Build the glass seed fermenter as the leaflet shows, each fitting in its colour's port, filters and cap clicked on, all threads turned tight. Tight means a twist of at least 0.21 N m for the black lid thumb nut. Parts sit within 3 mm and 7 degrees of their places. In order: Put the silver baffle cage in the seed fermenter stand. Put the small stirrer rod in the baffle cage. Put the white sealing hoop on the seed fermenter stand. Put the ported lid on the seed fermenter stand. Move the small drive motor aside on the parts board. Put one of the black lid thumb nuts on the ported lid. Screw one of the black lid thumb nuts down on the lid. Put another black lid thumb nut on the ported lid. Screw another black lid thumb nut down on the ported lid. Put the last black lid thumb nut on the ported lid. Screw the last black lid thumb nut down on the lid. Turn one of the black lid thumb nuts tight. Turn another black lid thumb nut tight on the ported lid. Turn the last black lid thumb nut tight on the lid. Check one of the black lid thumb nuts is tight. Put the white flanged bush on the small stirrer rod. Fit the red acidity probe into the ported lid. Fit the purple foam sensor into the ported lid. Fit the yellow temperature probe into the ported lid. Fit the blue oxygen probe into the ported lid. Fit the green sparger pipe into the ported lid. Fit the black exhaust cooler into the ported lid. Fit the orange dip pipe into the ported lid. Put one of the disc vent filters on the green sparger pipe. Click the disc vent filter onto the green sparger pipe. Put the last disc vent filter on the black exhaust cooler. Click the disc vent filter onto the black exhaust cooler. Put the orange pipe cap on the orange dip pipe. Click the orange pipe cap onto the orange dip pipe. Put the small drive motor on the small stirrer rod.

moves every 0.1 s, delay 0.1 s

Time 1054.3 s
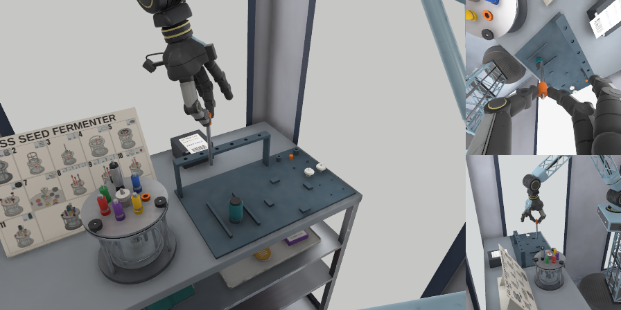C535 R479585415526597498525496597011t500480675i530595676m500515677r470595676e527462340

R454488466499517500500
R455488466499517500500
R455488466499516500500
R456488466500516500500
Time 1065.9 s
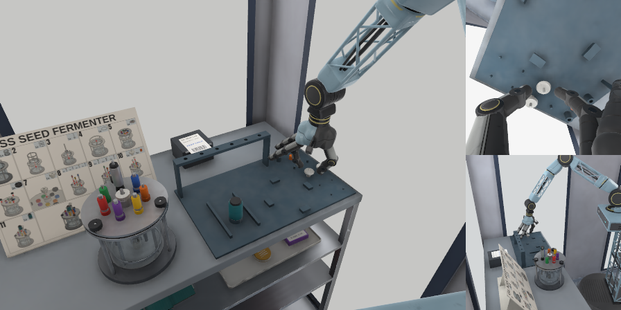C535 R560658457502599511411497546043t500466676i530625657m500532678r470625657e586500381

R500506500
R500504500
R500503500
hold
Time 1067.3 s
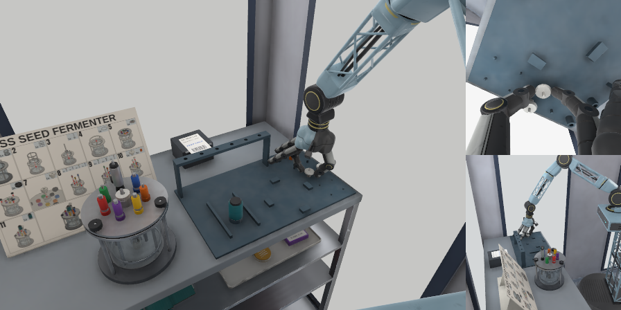C535 R560661457502599511411497546029t500473677i530625657m500525679r470625657e586502383

Rt500507497i500493506m500487495r500493506
Rt500508497m500487495r500492507
R500498500t500509497i500492507m500486495r500492507
R500487499i500492506m500487496r500492506
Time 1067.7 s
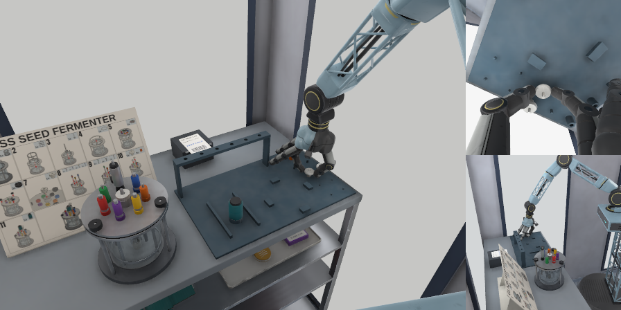C535 R560661457502599511411497546027t500473676i530620661m500524678r470620661e586502383

R500475498i500492506r500491506
R499460496i500492506r500493505
R499451495i500492505r500492505
R499444496i500495503r500492505
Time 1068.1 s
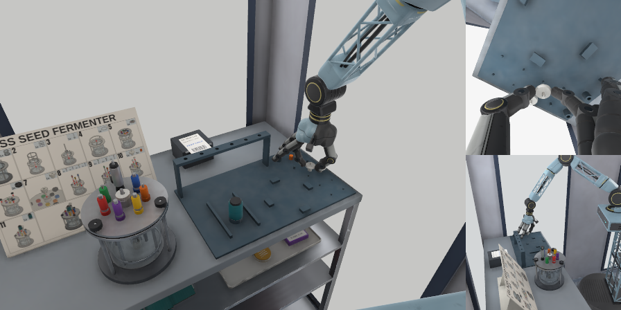C535 R560652456502599511412496546027t500474676i530611668m500524678r470610668e586496379

R497444495i500498501r500495503e508468474
R482454490i500497502r500496502
R467468483i500496502r500497502
R453479478499499500500
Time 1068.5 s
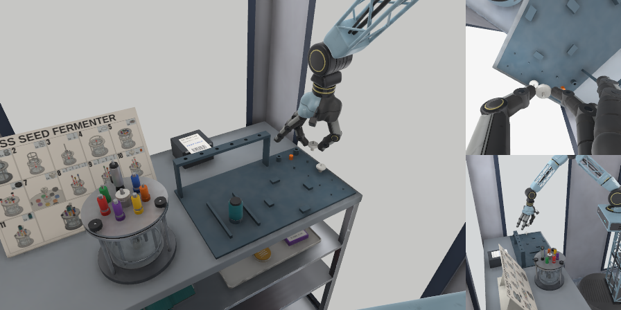C535 R558631454502599512412496546027t500474676i530606671m500524678r470603673e588483369

R448483476r500497501
R449485475i500497501r500499500
R449486475i500496502
R448486475i500496502r500498501
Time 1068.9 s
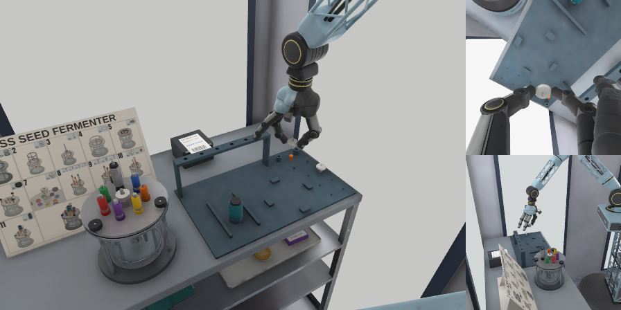C535 R538623444502599511411496546027t500474676i530601674m500524678r470599675e577475363

R448486475i500496502r500496501
R449485475e476490490
R449485475499499500500
R450485476i500498500r500498501
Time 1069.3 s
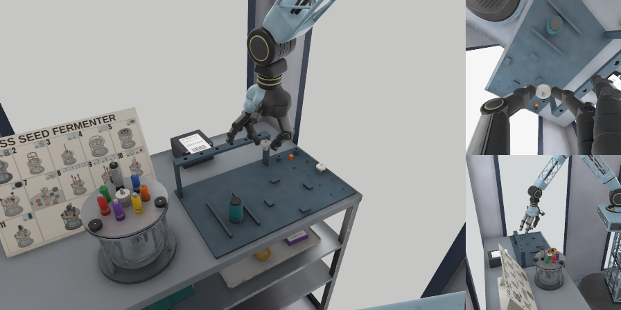C535 R515617432502599511411496546027t500474676i530596676m500524678r470596675e563468357

R449486475
R449486475
R449486475
R449486475500499500500
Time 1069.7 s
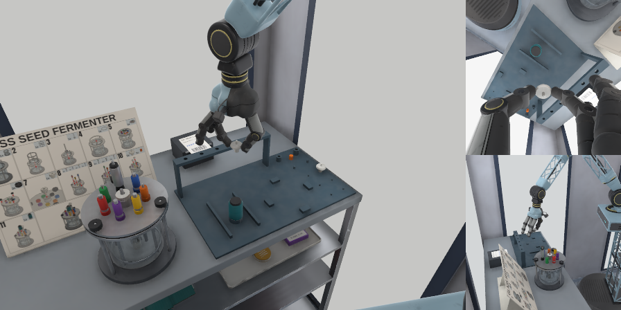C535 R496611423502599511411497545027t500474676i530594676m500524678r470595676e555466354

R449486475
R449485476e478498493
R449485476
R449486476
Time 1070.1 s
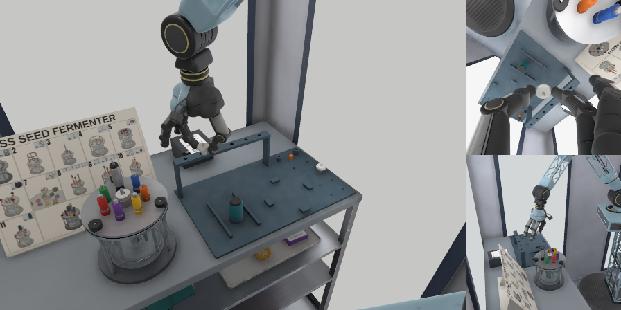C535 R473605412502599511410497544027t500474676i530595676m500524678r470594676e542464349

R448486475500499501500
R448485475
R450485475
R450486475
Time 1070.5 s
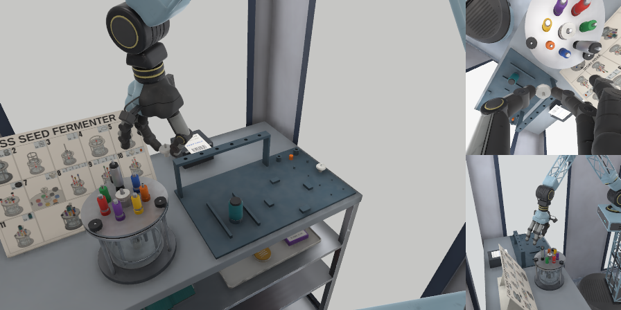C535 R452599402501599511410496544027t500474676i530595676m500524678r470594676e532465346

R449486475
R449486475500499500500e474509497
R451489477
R462504482
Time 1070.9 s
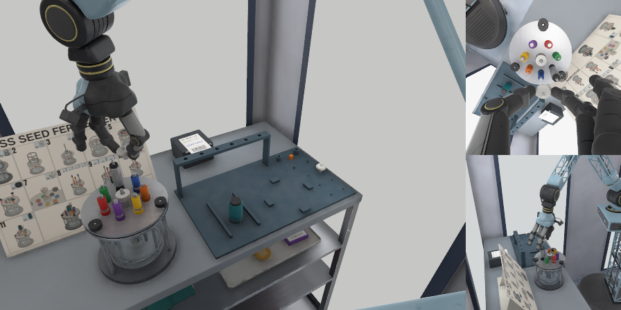C535 R432593391502599511410497543027t500474676i530595676m500524678r470594676e521468344

R475518488
R490524494
R497520499
R501513500
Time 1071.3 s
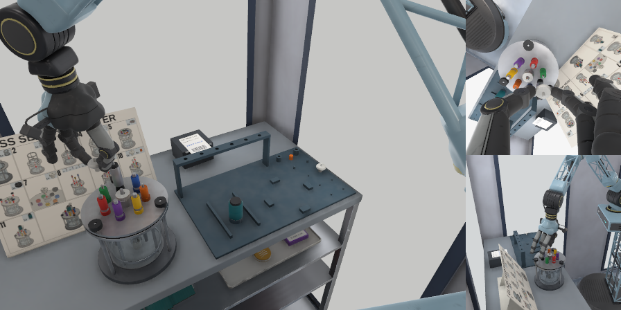C535 R422598387502599511410497543027t500474676i530595676m500524678r470594676e515472345

R501508500
R500505500
R501503499
hold
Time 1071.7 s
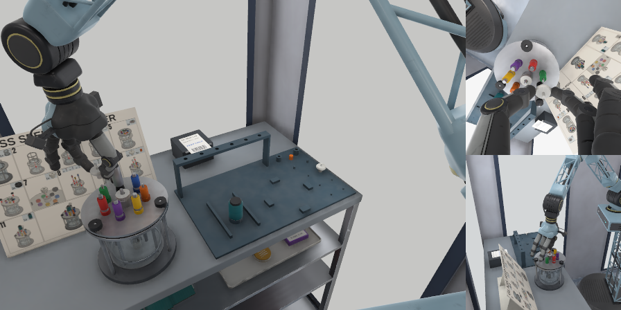C535 R422603387501599511410496543027t500474676i530595676m500524678r470594676e513473346

R501500500
R500500500
hold
hold
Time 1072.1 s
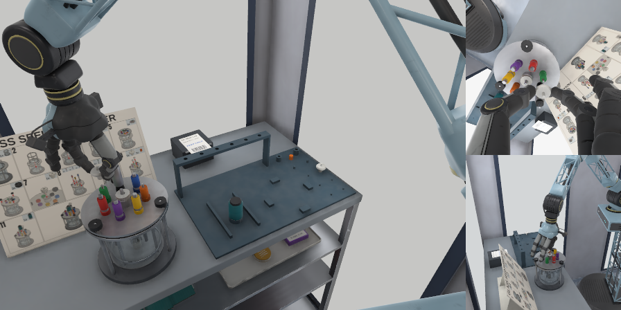C535 R423603387501599511410496543027t500474676i530595676m500524678r470594676e513473346

hold
R500506500
R499511499501500501500
R499512499
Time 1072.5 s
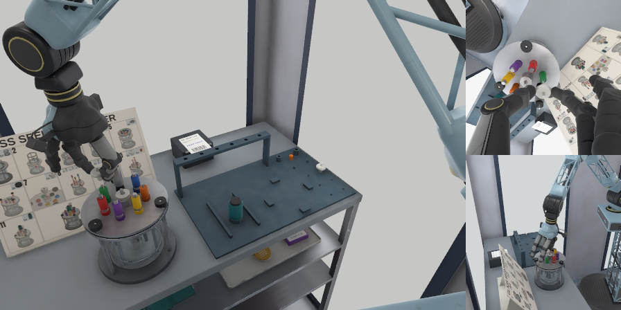C535 R422605387501599511410496543027t500474676i530595676m500524678r470594676e513474346

R499508500
R501507501
R501507501
R500505500
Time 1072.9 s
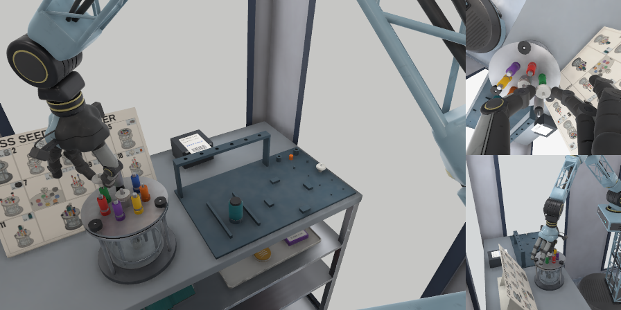C535 R422608387500599512410495543027t500474676i530595676m500524678r470594676e512475346

R500503500
R500503500
hold
hold
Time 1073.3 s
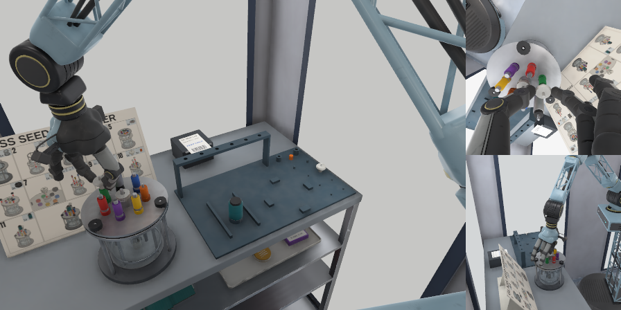C535 R422610387500599512410495543027t500474676i530595676m500524678r470594676e511476347

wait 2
Rt500504499m500493498
Rt500499500m500499500
Rm500501500
Rt500499500
Rt500499500m500501500
Rt500499500i500502499m500501500r500502499
Rt500495500i500504498m500505500r500504498
Rt500493500i500516491m500506500r500516492
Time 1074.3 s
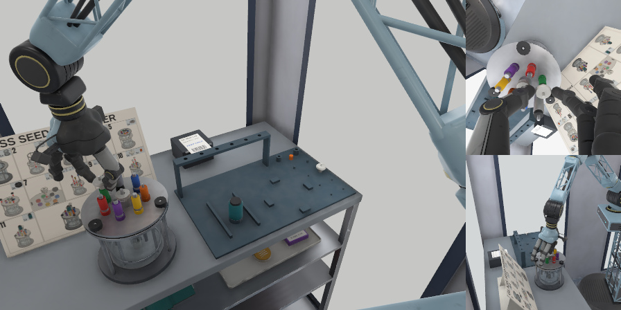C535 R422610387500599512410495543032t500471676i530595675m500526679r470595676e511476347

R501500500t500495500i500520489r500520488
Ri500517490r500519488
Ri500515490r500515489
R500500500i500510492r500511492
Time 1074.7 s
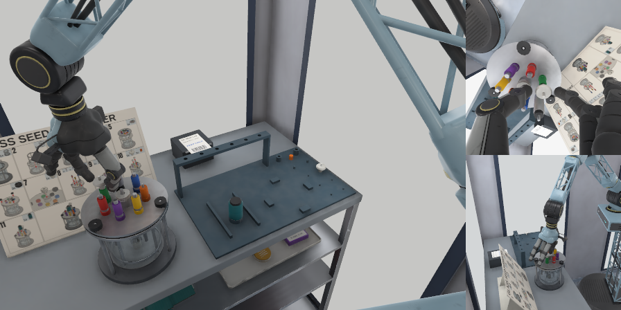C535 R422610387500599512410495543043t500466676i530616664m500532679r470617663e511476347

R500497500499500501500i500508494r500507494
R500491500498500501500i500503497m500499500
R501487501497500501500i500505496r500502498
R501488501495500501500
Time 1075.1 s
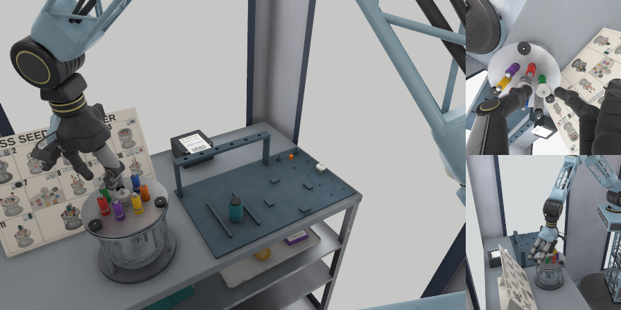C535 R422608387500599510410495543043t500466676i530621660m500532679r470623658e512475347

R500492500494500502500i500503497
R500495501495500502500
R500497500496500501500
R500498500497500501500
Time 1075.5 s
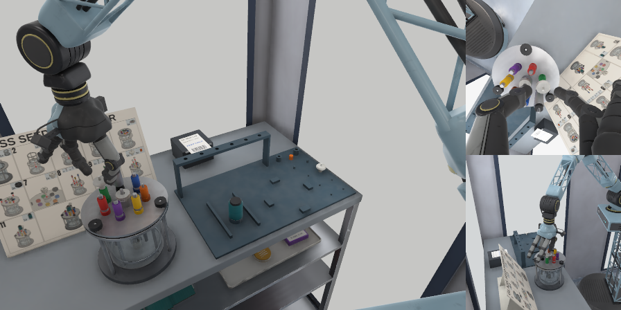C535 R422605387497600503410496543042t500466676i530625657m500531679r470625657e516476350

hold
hold
hold
hold
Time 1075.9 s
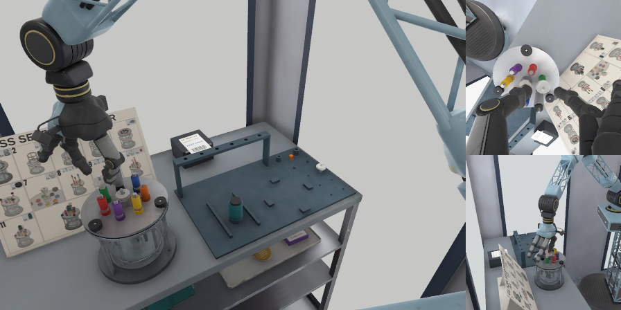C535 R422605387497600502410496543042t500466676i530625657m500531679r470625657e517476351

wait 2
Rt500504500m500495500
Rt500508500m500492500
Rt500511500m500489500
Rt500512500m500488500
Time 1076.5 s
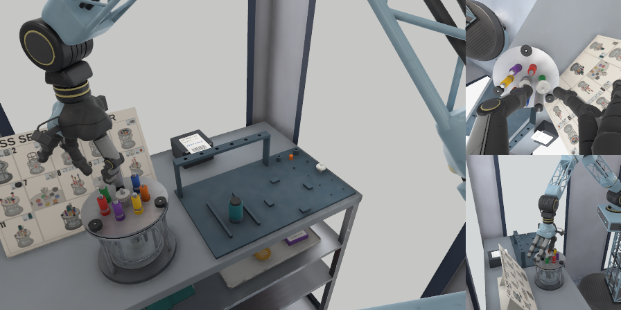C535 R422605387497600502410496543036t500469676i530625657m500528679r470625657e517476351

Rt500511500m500494500
Rt500506499m500494499
Rm500496498
Rt500507497i500496504m500486495r500496504
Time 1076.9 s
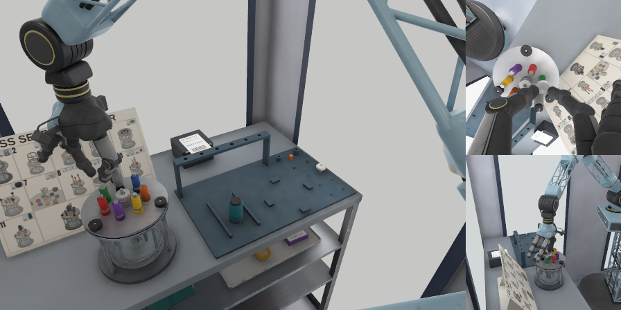C535 R422605387497600502410496543014t500480676i530625657m500518679r470625657e517476351

R500502500t500502499i500500501m500497499r500500501
R500505500t500508497i500496504m500489496r500496504
R500508500t500498502i500501499m500506503r500501499
R500509499t500498501
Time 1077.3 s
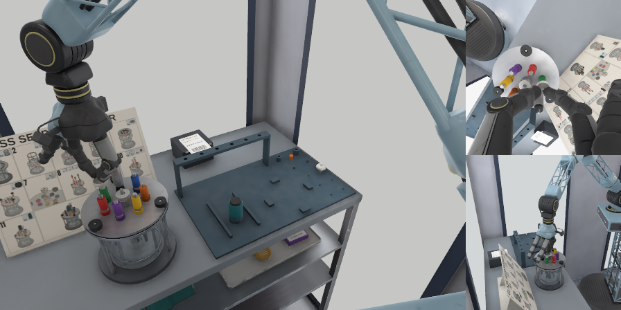C535 R422606387497600501410496543000t500485674i530623659m500508675r470623659e516477352

R501509499t500496502m500508503
R500511500t500496503m500505502r500503497
R500512500t500495503i500501499m500505502
R500512500t500494504m500506503
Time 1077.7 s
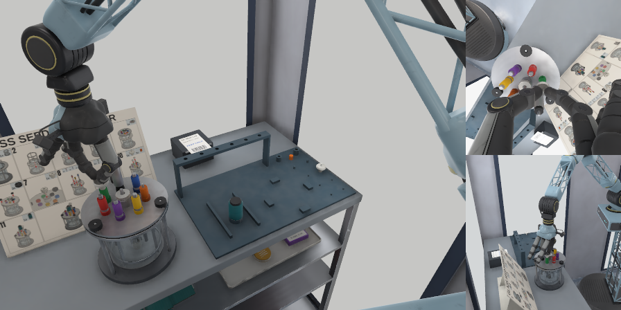C535 R422607386497600502410496543002t500486674i530624657m500512676r470623659e516477352

Rt500493504
Rt500492504m500506503
Rt500491504m500507503
Rt500490505
Rm500508504
R500513500t500489505m500509504
R500514500t500488505
Rt500487505m500510504
R500515500t500486506
Rm500511505
Rt500485506m500512505
Rt500484506
Rt500484506m500513505
Rt500483506m500514505
R500513500t500479506m500518505
R500508500t500474506m500523505
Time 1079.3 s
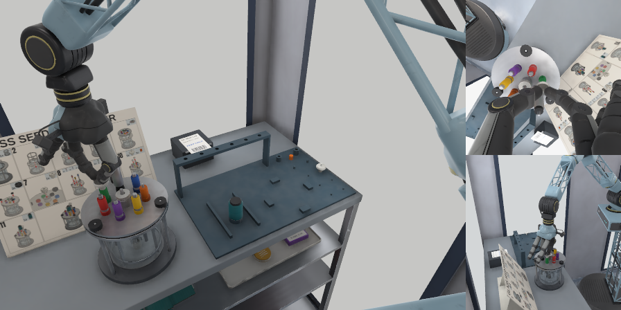C535 R422607386497600502410496543003t500486675i530625657m500512677r470622659e515477352

R501504500t500469505m500528504
R501498500t500488499m500529502e504500503
R500492500t500499496m500508498
Rt500506496m500496497
